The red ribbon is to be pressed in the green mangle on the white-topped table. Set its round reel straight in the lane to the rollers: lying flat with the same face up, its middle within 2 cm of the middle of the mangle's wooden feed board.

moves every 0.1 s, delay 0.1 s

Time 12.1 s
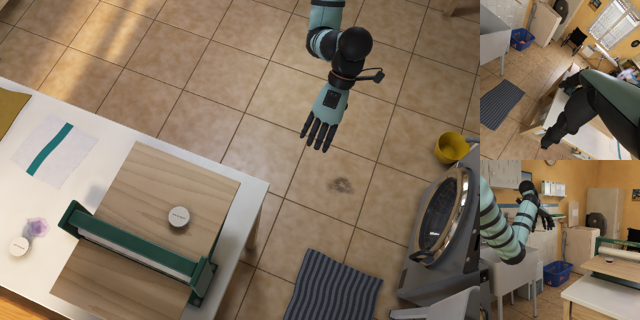C567 R557756378500600500460500408096t515488623i526605624m505606625r484606622l460602603e561767456

hold
B503499494
B510496481
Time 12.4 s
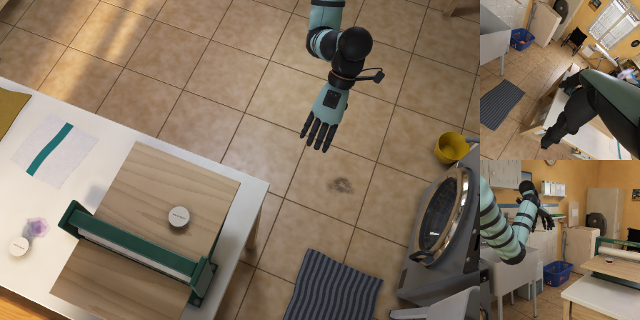C567 R557756378500600500460500408096t515488623i526605624m505606625r484606622l460602603e561767456

B520493463
B528489449
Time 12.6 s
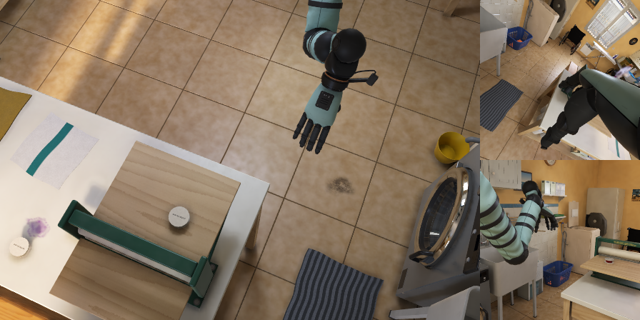C567 R550756377500600500457500410096t515488623i526605624m505606625r484606622l460602603e558767455

B532487441
B532487440
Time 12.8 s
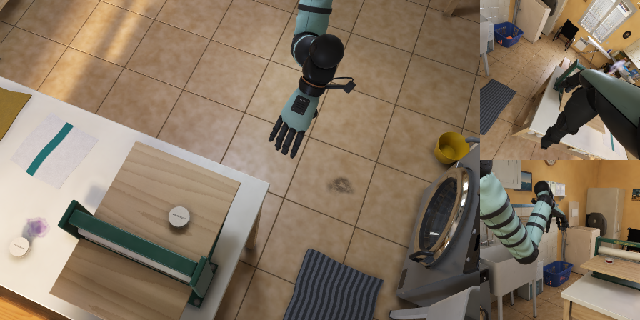C567 R533756373500600500449500414096t515488623i526605624m505606625r484606622l460602603e549767451

B528489446
B522492459
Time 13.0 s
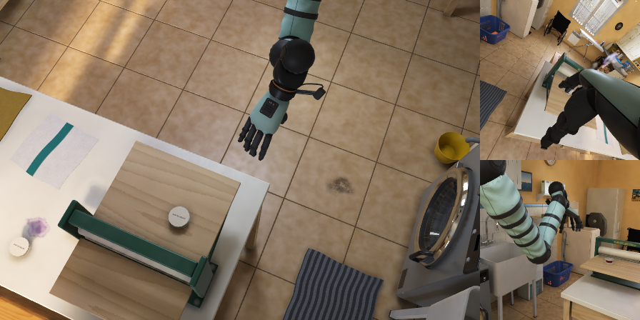C567 R514756372500600500442500419096t515488623i526605624m505606625r484606622l460602603e538767447

B513496476
hold
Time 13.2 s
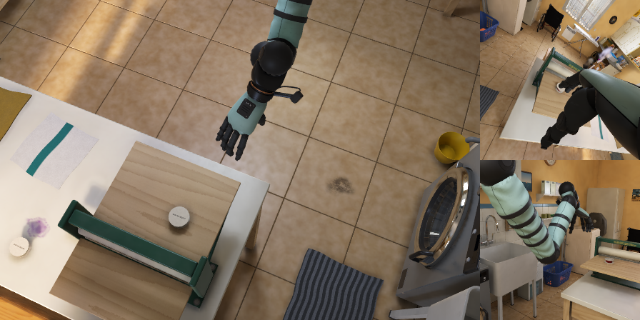C567 R503756372500600500437500422096t515488623i526605624m505606625r484606622l460602603e529767445

hold
hold
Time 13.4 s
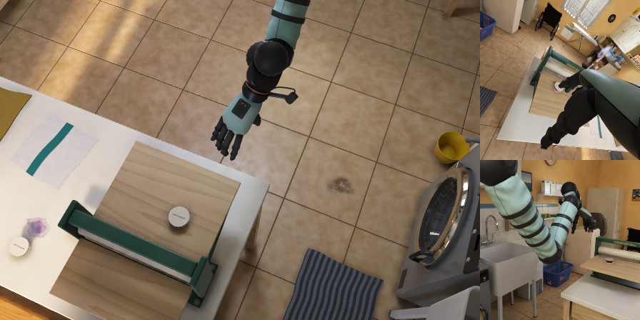C567 R502756372500600500437500423096t515488623i526605624m505606625r484606622l460602603e527767445

hold
hold
